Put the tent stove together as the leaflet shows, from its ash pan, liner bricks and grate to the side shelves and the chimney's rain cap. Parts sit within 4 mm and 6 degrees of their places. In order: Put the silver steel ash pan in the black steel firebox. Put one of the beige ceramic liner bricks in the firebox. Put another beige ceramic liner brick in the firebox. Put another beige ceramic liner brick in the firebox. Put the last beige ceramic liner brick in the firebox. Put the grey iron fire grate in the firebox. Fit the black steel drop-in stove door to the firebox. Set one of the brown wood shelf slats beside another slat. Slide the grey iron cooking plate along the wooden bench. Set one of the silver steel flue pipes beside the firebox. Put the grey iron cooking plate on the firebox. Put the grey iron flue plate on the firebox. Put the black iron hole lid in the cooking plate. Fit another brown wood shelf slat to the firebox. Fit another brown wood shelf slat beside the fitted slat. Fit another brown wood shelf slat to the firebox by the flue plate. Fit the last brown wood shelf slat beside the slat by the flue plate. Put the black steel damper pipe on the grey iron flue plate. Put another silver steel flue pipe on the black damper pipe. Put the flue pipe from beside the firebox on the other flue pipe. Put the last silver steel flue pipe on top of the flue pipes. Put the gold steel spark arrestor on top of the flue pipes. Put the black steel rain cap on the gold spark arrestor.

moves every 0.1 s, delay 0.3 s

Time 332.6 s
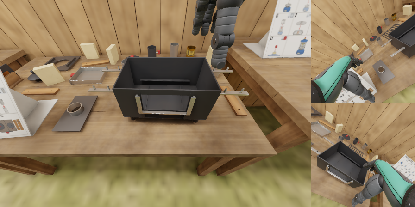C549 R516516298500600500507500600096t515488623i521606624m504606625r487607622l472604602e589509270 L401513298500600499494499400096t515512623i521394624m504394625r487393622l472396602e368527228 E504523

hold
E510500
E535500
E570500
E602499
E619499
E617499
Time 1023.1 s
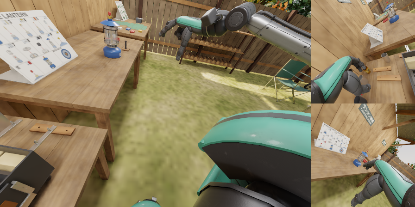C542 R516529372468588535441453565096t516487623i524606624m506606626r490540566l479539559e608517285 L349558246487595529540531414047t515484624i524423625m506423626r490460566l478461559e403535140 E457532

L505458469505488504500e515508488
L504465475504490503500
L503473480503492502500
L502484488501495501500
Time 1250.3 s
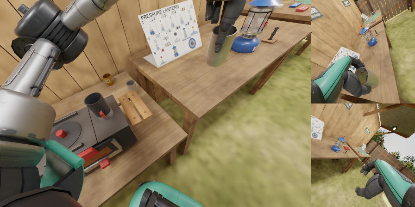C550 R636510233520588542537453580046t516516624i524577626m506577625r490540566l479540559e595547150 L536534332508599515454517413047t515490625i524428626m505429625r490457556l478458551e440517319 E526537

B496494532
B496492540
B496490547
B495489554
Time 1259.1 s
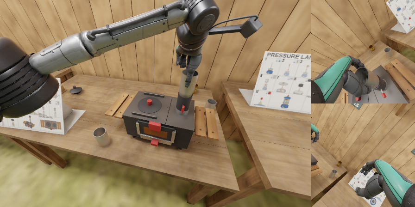C541 R618514296498588547496453588046t516516624i524577626m506577625r490540566l479540559e620550204 L526548343501600504472504404047t515490625i523428626m507428625r490457556l478458551e439522291 E497526

L500505501
L500505501e499499500
L500505501
L500503501
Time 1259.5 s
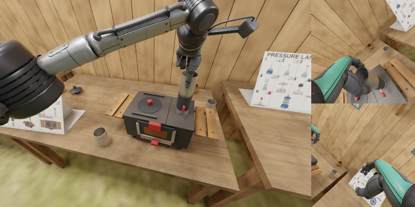C541 R618514296498588547496453588046t516516624i524577626m506577625r490540566l479540559e620550204 L526550344500600501471501404047t515490625i523428626m507428625r490457556l478458551e441523291 E497526

hold
hold
Lt502466493i498518495m500515495
Lt501486499i499507499m500506498
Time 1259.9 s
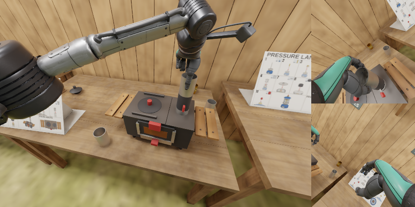C541 R618514296498588547496453588046t516516624i524577626m506577625r490540566l479540559e621550204 L526552344500600501472501404047t515490625i523428626m507428625r490457556l478458551e441523291 E497526

Lt500501500i500499500m500499500
Lt500501500
Lt500501500i500498500m500498500
Lt500501500i500498500m500498500
Lt500503500i500494500m500494500r500500501l500500501
L500500500t500505500i500489500m500488500r500502504l500500503
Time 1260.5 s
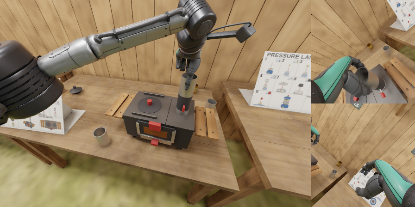C541 R618514296498588547496453588046t516516624i524577626m506577625r490540566l479540559e621550204 L526552344500600501472501404051t515493624i523426626m507427626r490457556l478458551e441523291 E497526

Lt500505500i500489500m500488500r500501503l500501503
Lt500501500r500502506l501502505
Lt500497500l500501503
Lt500496500r500500504
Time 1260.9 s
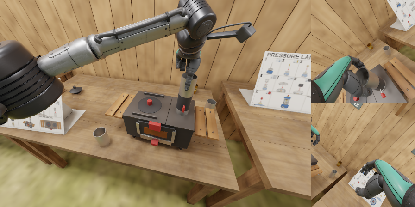C541 R618514296498588547496453588046t516516624i524577626m506577625r490540566l479540559e621550204 L526552344500600502472501404064t515497625i523418626m507418626r490458558l478459553e441523291 E497526

Lr500500502l500500502
Lt500498500r500500502
Lr500500502
L500499500t500501500i500498500m500498500r500500502l501500501
L500496500
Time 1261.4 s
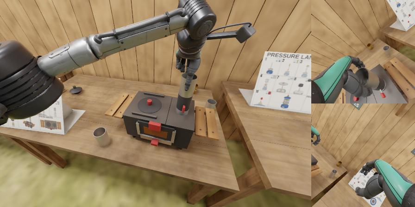C541 R618514296498588547496453588046t516516624i524577626m506577625r490540566l479540559e621550204 L526552344500600502472501404067t515495625i523413626m507413626r490459564l478460557e441523291 E497526

L500492500
L500486500l500501501
L500480499
L500474499
L499471500
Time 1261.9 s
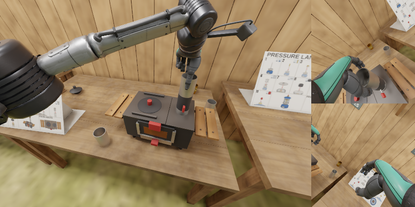C541 R618514296498588547496453588046t516516624i524577626m506577625r490540566l479540559e621550204 L526550344500600502472501404069t515496625i523411626m507411626r490460566l479460559e441522291 E497526

L489475498500497500500
L476482496500492500500
L460496494500488500500e469496498
L450509493500485500500e459502497
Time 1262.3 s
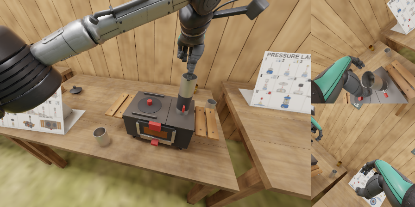C541 R618514296498588547496453588046t516516624i524577626m506577625r490540566l479540559e621550204 L526541344500600502472501404070t515496625i523411626m507411626r490460566l478461559e443518290 E497526

L444519492499483500500e454507495
L443523491499482500500
L442526491499482501500
L442526491499481501500
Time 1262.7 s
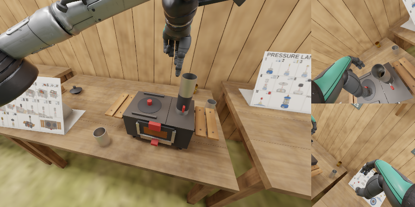C541 R618514296498588547496453588046t516516624i524577626m506577625r490540566l479540559e620550204 L512538342500600502486502401070t515496625i523411626m507411626r490460566l478461559e432517289 E497526

L441526491499481500500
L441526491499482500500e461512482
L441527491499482501500e462511479
L442527491499482501500e464512477
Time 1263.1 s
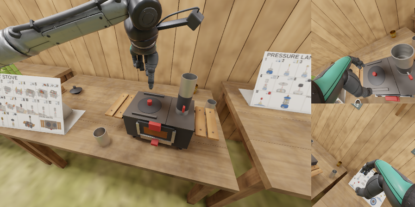C541 R618514296498588547496453588046t516516624i524577626m506577625r490540566l479540559e620550204 L489548339500600502512502401070t515496625i523411626m507411626r490460566l478461559e413522285 E497526

L442527491499482500500e467514476
L443528491499482500500e467513473
L446532492499482500500
L450538493499483501500
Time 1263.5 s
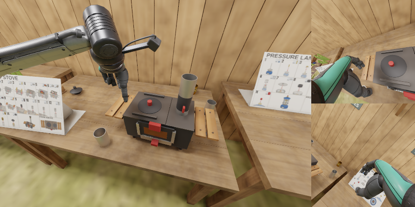C540 R618514296498588547496453588046t516516624i524577626m506577625r490540566l479540559e620550204 L465559335500600502537502407070t515496625i523411626m507411626r490460566l478461560e397528277 E497526

L459545494499486501500
L468550495499488500500
L479551497500490500500e493515490
L487548498500492500500e498513496
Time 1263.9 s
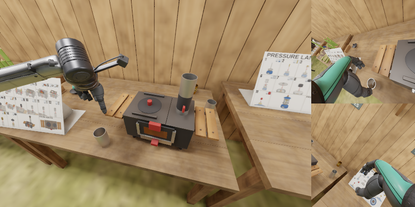C540 R618514296498588547496453588046t516516624i524577626m506577625r490540566l479540559e621550204 L443572332500600501559501419070t515496625i523411626m507411626r490460566l478461560e385534266 E497526

L494541499500494501500
L497533499500495500500
L500520500
hold
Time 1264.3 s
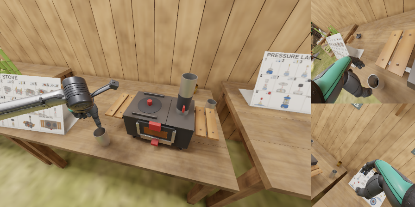C541 R618514296498588547496453588046t516516624i524577626m506577625r490540566l479540559e621550204 L433592330500600500570500429070t515496625i523411626m507411626r490460566l478461560e381540261 E497526

L500500500
hold
hold
hold
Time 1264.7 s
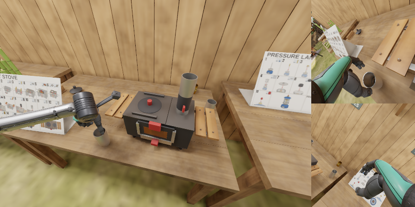C541 R618514296498588547496453588046t516516624i524577626m506577625r490540566l479540559e621550204 L432602330500600500573500432070t515496625i523411626m507411626r490460566l478461560e382544261 E497526

L499511498500499500500
L498522497
L498529498
L499528499
L500523500e503506502
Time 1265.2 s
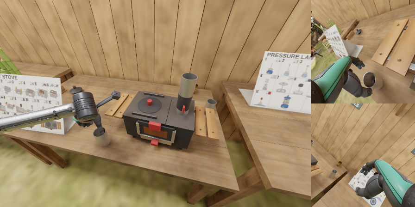C541 R618514296498588547496453588046t516516624i524577626m506577625r490540566l479540559e621550204 L432603330500600500573500432070t515496625i523411626m507411626r490460566l478461560e382544261 E497526

L500517500e503503502
L500507500
L500503499
hold
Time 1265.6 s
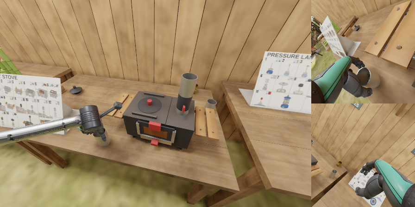C541 R618514296498588547496453588046t516516624i524577626m506577625r490540566l479540559e621550204 L432614329500600500574500432070t515496625i523411626m507411626r490460566l478461560e383548261 E497526

hold
Lt500498500i500501500m500503500
Lt500496500i500503500m500505500
L500499500t500496500
Lt500496500i500503500m500505500
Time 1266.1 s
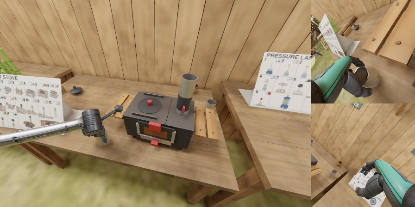C540 R618514296498588547496453588046t516516624i524577626m506577625r490540566l479540559e620550204 L432617329500600500574500432070t515496625i523411626m507411626r490460566l478461560e383549262 E497526

Lt500496500i500503500m500505500
Lt500496500i500503500m500505500
Lt500501500i500503500m500506500
Li501504500m500506500
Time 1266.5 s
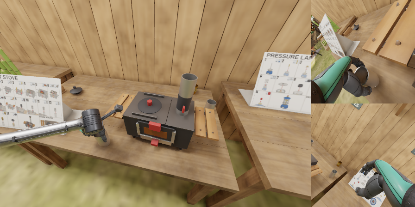C540 R618514296498588547496453588046t516516624i524577626m506577625r490540566l479540559e620550204 L432617329500600500574500432061t515491625i523415626m507417626r490460566l478461560e383549262 E497526

Lt500502500i501504500m500506500
Li500504500m500500499
Li500506500
Li500506500
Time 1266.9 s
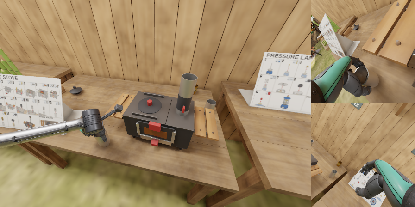C540 R618514296498588547496453588046t516516624i524577626m506577625r490540566l479540559e620550204 L432617329500600500574500432055t515491625i524419626m507424626r490460566l478461560e383549262 E497526

Li500506500
Lt500493500i499504499m500503500
Lt501476497i499510497m499510498r500500497l501499498
Lt503462492i498517495m499516495
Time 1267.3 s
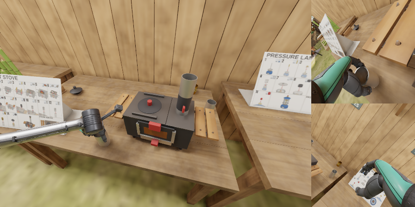C540 R618514296498588547496453588046t516516624i524577626m506577625r490540566l479540559e620550204 L432617329500600500574500432053t515492625i524425626m507423625r490460566l478461560e383549262 E497526

Lt504460490i498521495m499517495r500500497l501500497
Lt504459489i498524494m500519494r500500497l500500498
Lr500500497l500500498
Lr500500497l500500498
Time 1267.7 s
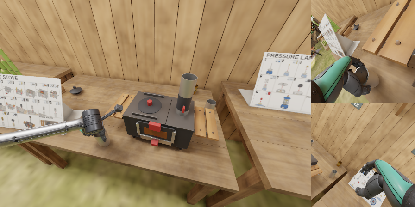C540 R618514296498588547496453588046t516516624i524577626m506577625r490540566l479540559e620550204 L432617329500600500574500432047t515488624i524425625m506426624r490460564l479460558e383549262 E497526

L500499500m499518494r500500497l501499498
hold
Lt504459488r500499497l500499498
Lt503466492i497519495m499515495l500500498
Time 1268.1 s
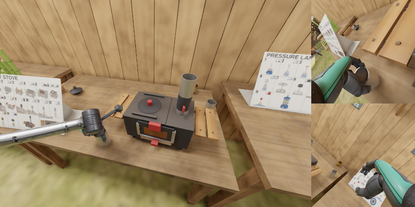C540 R618514296498588547496453588046t516516624i524577626m506577625r490540566l479540559e620550204 L432617329500600500574500432046t515488625i525427625m507427625r490460560l479460555e383549262 E497526

L500498500t503470494i497517496m499513496l500500498
L500496500r499499498l500499498
L500492500
L500486499t503468493i497518496r499499499
L500480499t503464491i497520495m500515495r500498500
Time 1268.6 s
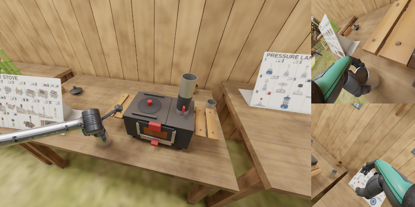C540 R618514296498588547496453588046t516516624i524577626m506577625r490540566l479540559e620550204 L432616329500600500574500432047t515488624i525426625m506427625r490459557l479460552e383549262 E497526

L500473499500501501500t503460489i497522494m500517494
L500467500501503501500t503459489i498523494m500518494r500499500
L501458500500505501500
L502449500501507501500e496481497
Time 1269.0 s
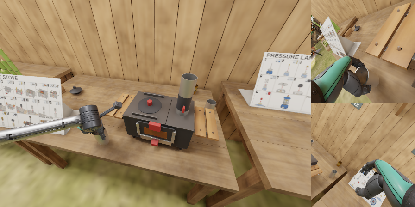C540 R618514296498588547496453588046t516516624i524577626m506577625r490540566l479540559e620550204 L432612329500600500574500432047t515488624i524426626m506427625r490458556l478458551e383547261 E497526

L509441500501508501500e498477501
L516437501501509501500e503478506
L526438503501511501500e510480514
L534442504501513501500e515479519
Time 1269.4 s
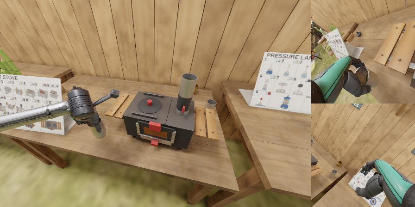C540 R618514296498588547496453588046t516516624i524577626m506577625r490540566l479540559e621550204 L432595329499600501569502428047t515488625i525426626m507427625r490457556l478458551e381542260 E497526

L543450505501514502500
L550454506502515502500
L555460506503516501500t505458488
L556461507503517501500e533482526
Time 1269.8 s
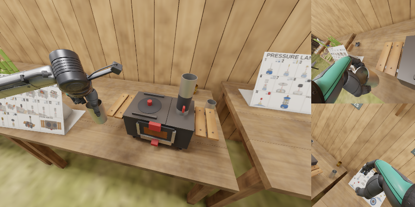C540 R618514296498588547496453588046t516516624i524577626m506577625r490540566l479540559e621550204 L442570330497600503557504418047t514488625i525426626m507427625r490457556l478458551e384533264 E497526

L557463507503517501500e535478523
L557462506503517501500
L557463506503517500500
L557463506503517500500
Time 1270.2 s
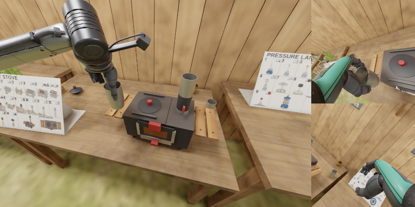C541 R618514296498588547496453588046t516516624i524577626m506577625r490540566l479540559e620550204 L463553333496600507538508408047t515488625i525426626m507427625r490457556l478458551e396526276 E497526

L556463506503517500500
L556463506504517500500e539480508
L556463507504517499500e539480505
L556465507504516499500e542483503
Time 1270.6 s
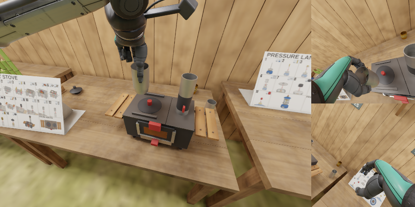C541 R618514296498588547496453588046t516516624i524577626m506577625r490540566l479540559e620550204 L486538336497599511514511402047t515488625i525426626m507427625r490457556l478458551e412517284 E497526

L553474507503515499500e540489502
L548486506503514499500e534494501
L535504505503511499500
L521517503503508499500
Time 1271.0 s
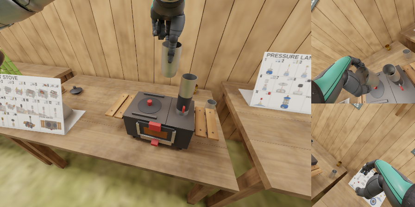C540 R618514296498588547496453588046t516516624i524577626m506577625r490540566l479540559e620550204 L510523339500599515491515402047t515488625i525426626m507427625r490457556l478458551e430510286 E497526

L508516502
hold
L499500500500500499500
hold
